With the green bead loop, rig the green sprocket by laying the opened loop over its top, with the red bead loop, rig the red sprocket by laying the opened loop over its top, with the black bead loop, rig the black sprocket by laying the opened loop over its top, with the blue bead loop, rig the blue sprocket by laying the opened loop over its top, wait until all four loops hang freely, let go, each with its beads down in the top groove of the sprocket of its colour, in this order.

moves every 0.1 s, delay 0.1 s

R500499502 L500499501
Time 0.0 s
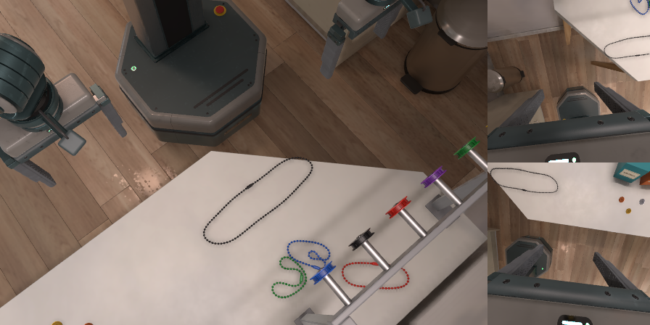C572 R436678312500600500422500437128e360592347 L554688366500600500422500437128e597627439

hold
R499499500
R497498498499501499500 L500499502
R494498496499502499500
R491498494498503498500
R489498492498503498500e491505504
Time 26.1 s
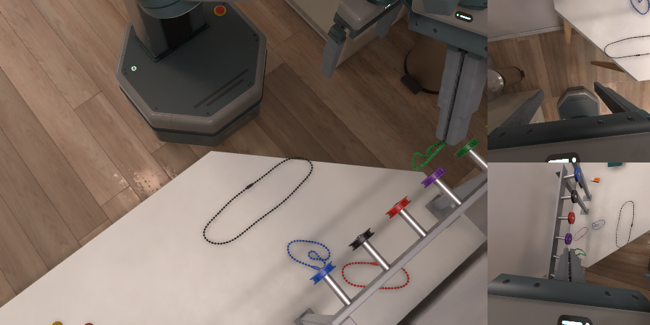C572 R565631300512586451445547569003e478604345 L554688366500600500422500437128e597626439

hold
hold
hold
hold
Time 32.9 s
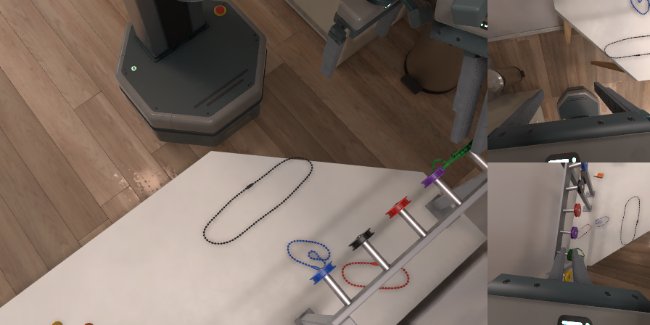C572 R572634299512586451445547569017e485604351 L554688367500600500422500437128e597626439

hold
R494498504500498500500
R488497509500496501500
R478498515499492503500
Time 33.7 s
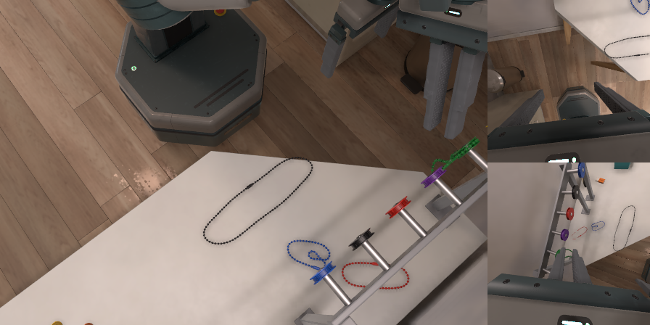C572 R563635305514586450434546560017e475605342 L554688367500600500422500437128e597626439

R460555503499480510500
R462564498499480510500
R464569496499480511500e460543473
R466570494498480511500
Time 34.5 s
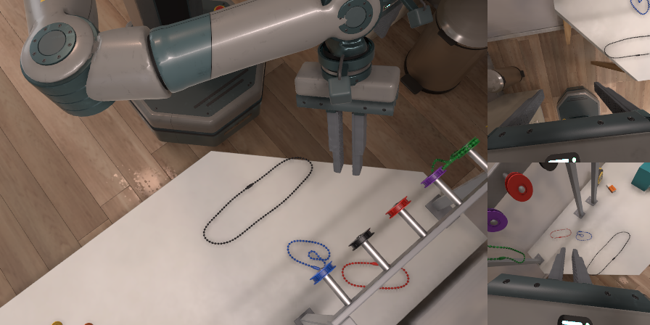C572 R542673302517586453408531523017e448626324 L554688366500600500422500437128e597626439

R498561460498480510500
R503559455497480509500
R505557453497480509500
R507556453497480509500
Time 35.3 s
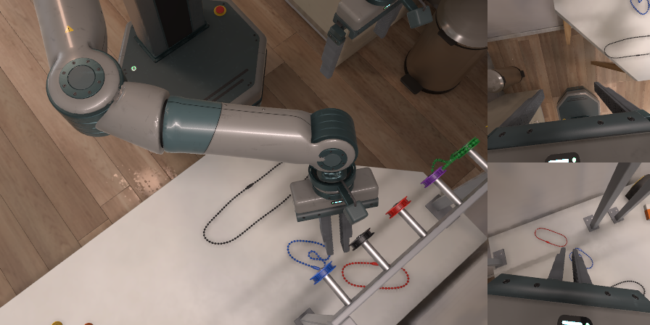C572 R544709275518588457403510480017e448643324 L554688366500600500422500437128e597626439

R516533473497483507500
R513524480497487505500
R509516486498491504500
R506508492498495502500
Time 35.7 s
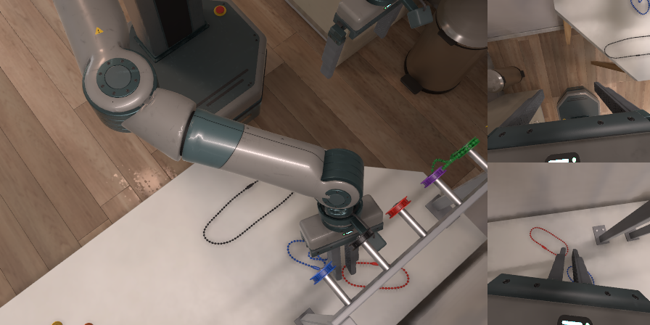C572 R549720267519589458407502463017e457649328 L554688366500600500422500437128e597626439

hold
hold
hold
hold
hold
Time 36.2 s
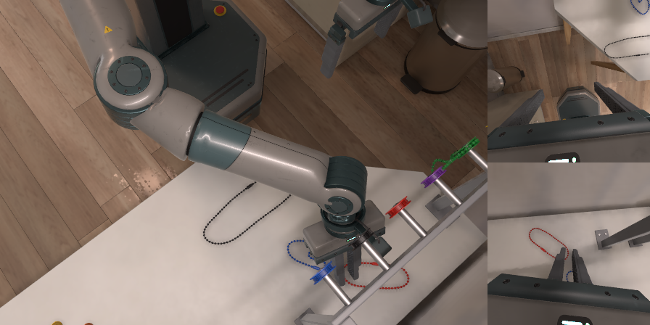C572 R550722265519588457408500460017e460650329 L554688366500600500422500437128e597626439

hold
R500499502
hold
R500498502
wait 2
R500500501
R500502499
R500504498
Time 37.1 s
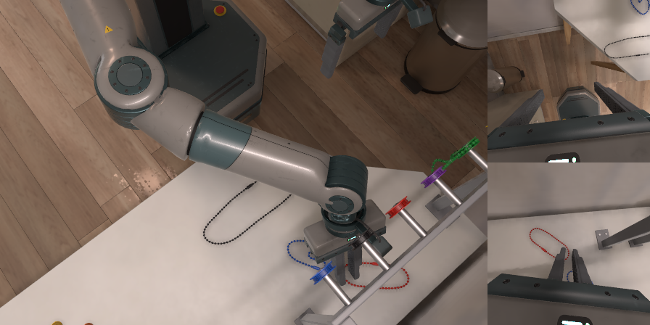C572 R551722265519588457408500460017e461650329 L554688366500600500422500437128e597626439

R501504497
R501504497
R501504497
R500505497
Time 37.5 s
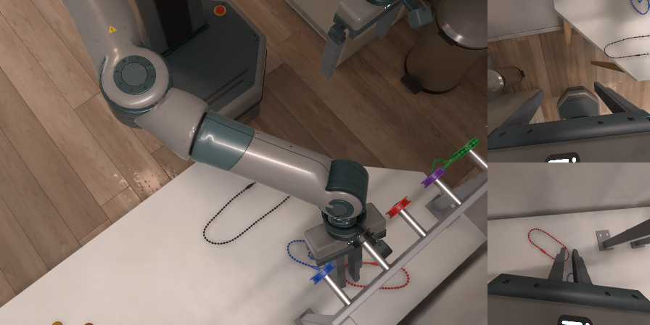C572 R551724264519588457408500460017e462651330 L554688366500600500422500437128e597626439

R500505498
R500505499
R500504500
R499504501
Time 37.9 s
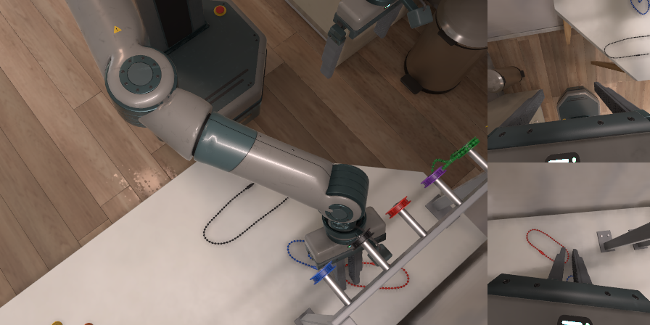C572 R552726263519588457408500460017e464652331 L554688366500600500422500437128e597626439

hold
R499499501
hold
hold
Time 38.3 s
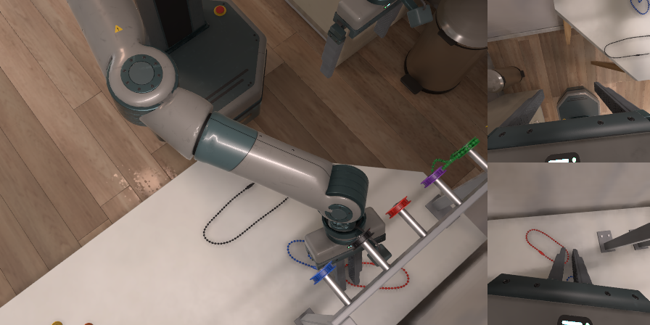C572 R552726263519588457408500460017e464653331 L554688367500600500422500437128e597626439

hold
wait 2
R499499502500500500489
hold
hold
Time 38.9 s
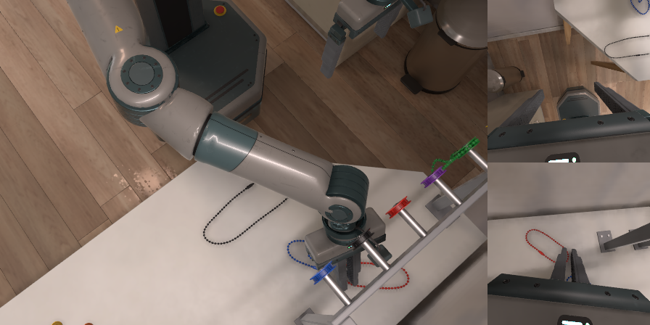C572 R551726263519588457408500460003e464653331 L554688366500600500422500437128e597626439

hold
R500495503
R500490504
R500481506
R500472508
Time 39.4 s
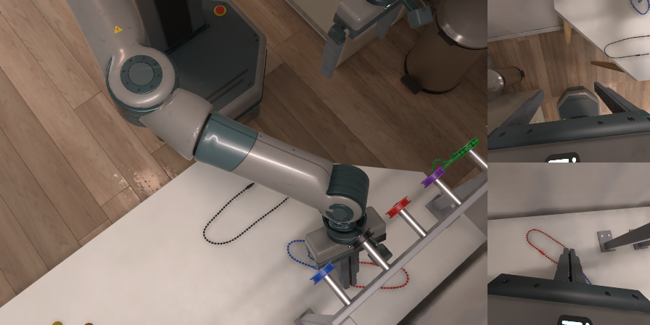C572 R552725263519588457408500460004e464652331 L554688366500600500422500437128e597626439

R501462511
R500454515
R497447520
R492444526
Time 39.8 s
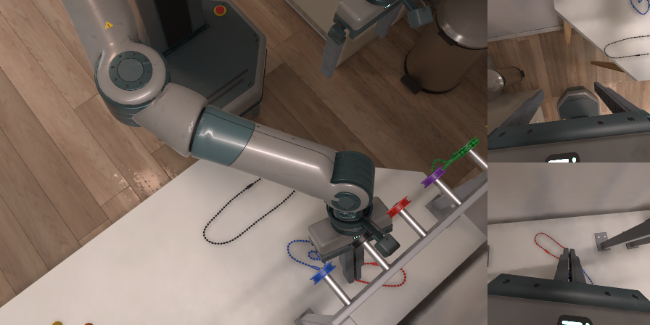C572 R552715266519588457408500460004e461647329 L554688366500600500422500437128e597626439

R485444530
R479446534
R475449536501503499500
R473451536502505498500
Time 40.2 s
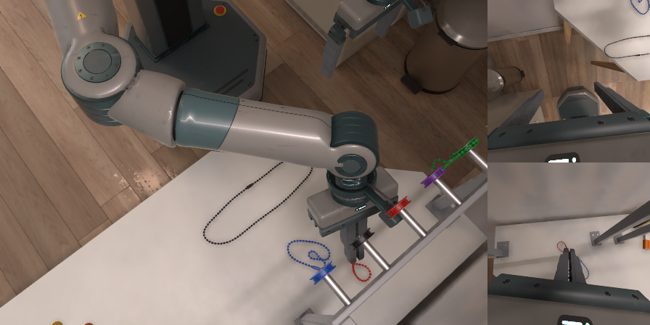C572 R549699274519588457408500460004e453637325 L554688366500600500422500437128e597626439

R473453534502509497500
R474454530503512496500
R478454525503516495500
R481452520504519493500
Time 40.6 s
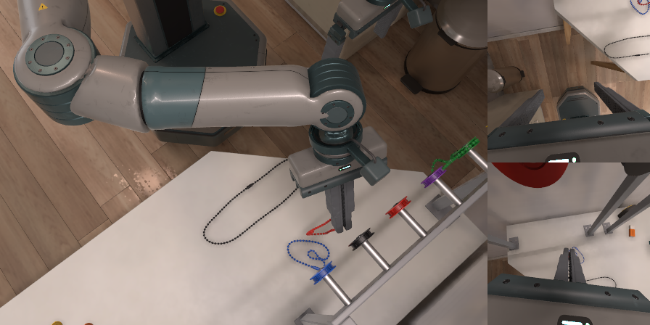C572 R541684284519588456406504467004e444629323 L554688366500600500422500437128e597626439

R485452517504521492500
R487451514504523492500
R489451510504524492500
R491450508504524491500
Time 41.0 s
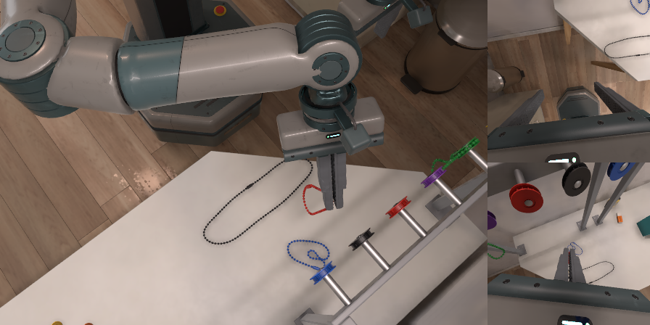C572 R536669290516588456401513488004e440622323 L554688366500600500422500437128e597626439

R493451505504524491500
R496450503504524491500
R498450502504524491500
R500451500504524491500
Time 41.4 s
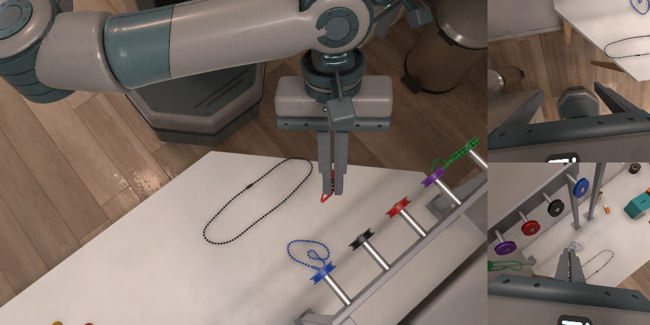C572 R533654291514589456404522515004e441614324 L554688366500600500422500437128e597626439

R502455497503524491500
R504460494503524491500
R508467489503524491500
R511474485503524491500
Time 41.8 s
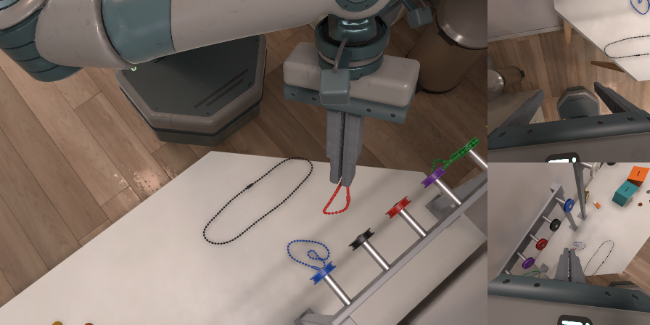C572 R534640290511589457413530540004e446607328 L554688366500600500422500437128e597626439

R514483482503522492500
R515490481503520492500
R514495482502518493500
R513498484501515494500
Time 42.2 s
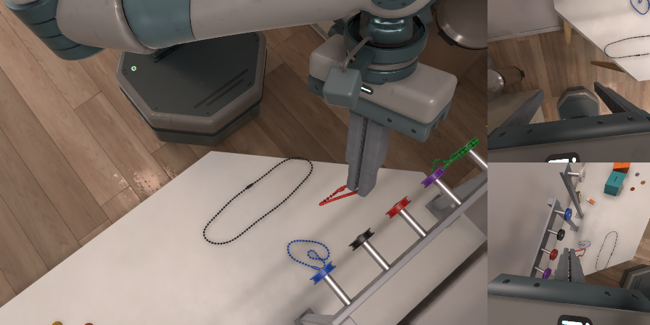C572 R538634285508591458429535561004e455603332 L554688366500600500422500437128e597626439

R510499488500511496500
R507499492500507497500
R503499496500504498500
hold
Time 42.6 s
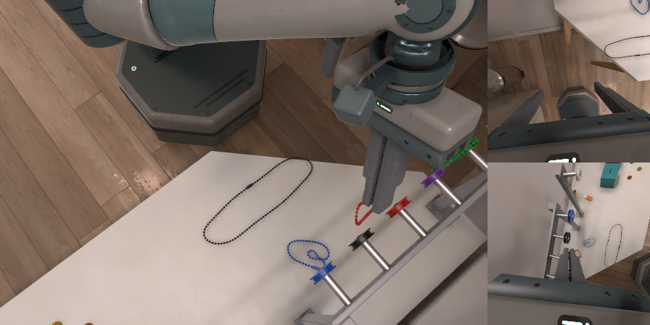C572 R542634280507591459440537571003e462603335 L554688366500600500422500437128e597626439

hold
hold
hold
hold
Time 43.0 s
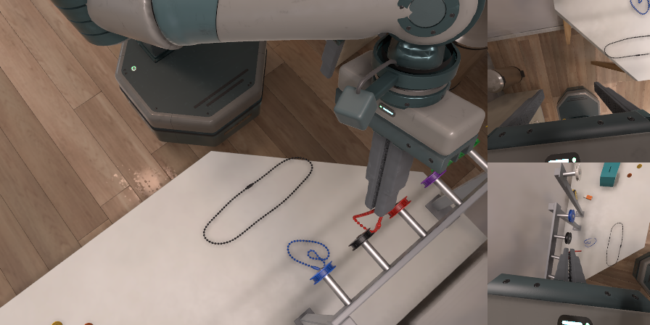C572 R542634279507591459441537572003e462603335 L554688366500600500422500437128e597626439

hold
hold
hold
hold
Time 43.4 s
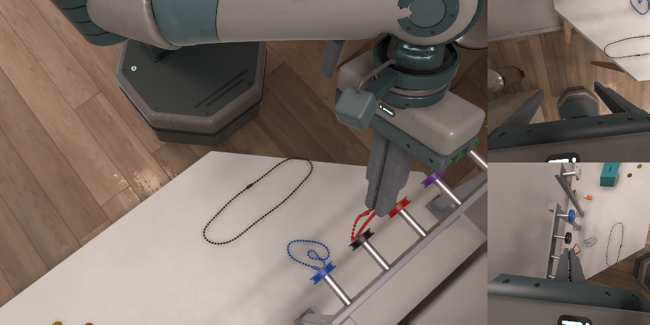C572 R542634279508591459441538572003e462603335 L554688366500600500422500437128e597626439

hold
hold
hold
hold
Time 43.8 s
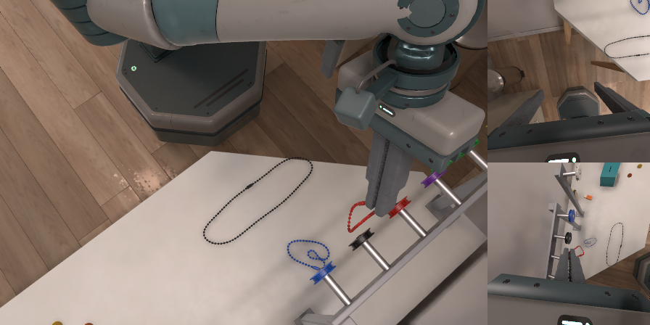C572 R542634279508591459441538572003e462603335 L554688366500600500422500437128e597626439

hold
hold
R501500499
R503501496500501500500
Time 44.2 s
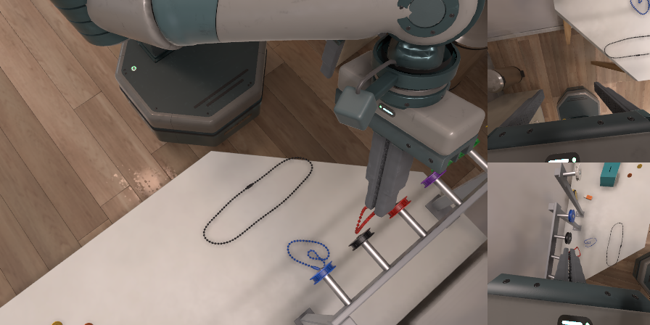C572 R542634279508591459441538572003e462603335 L554688366500600500422500437128e597626439

R505501494
R506500494
R505499497499500500500
R505499500
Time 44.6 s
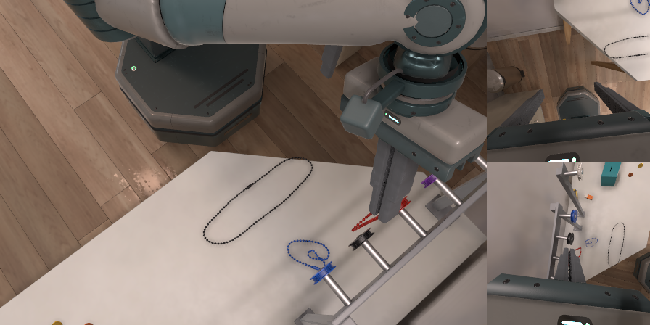C572 R544634277507591459442537572003e465603337 L554688366500600500422500437128e597626439

R505499504
R508499507
R509499509
R510499511
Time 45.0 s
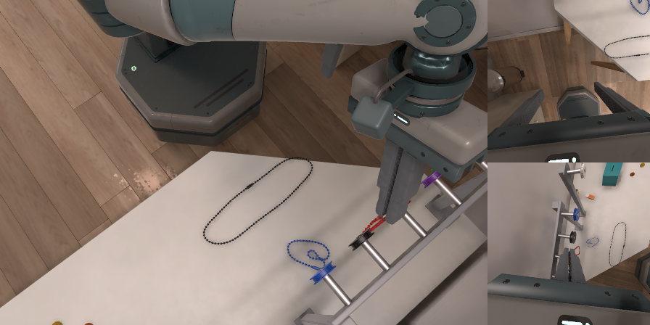C572 R545634278507591458442538572004e467603338 L554688366500600500422500437128e597626439

R510499511
R510499511
R508499508
R505499506
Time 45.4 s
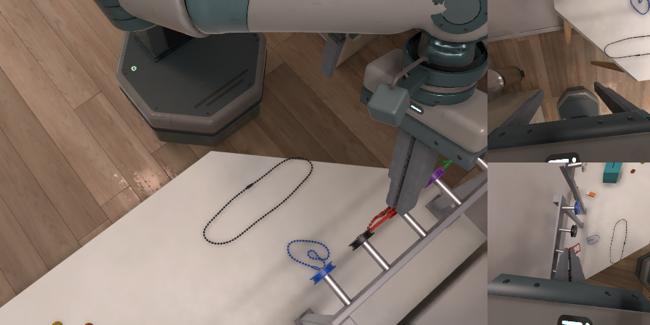C572 R549634280507591458442538572003e470602340 L554688366500600500422500437128e597626439

R500499502
R496499499
R493499497
R492499496
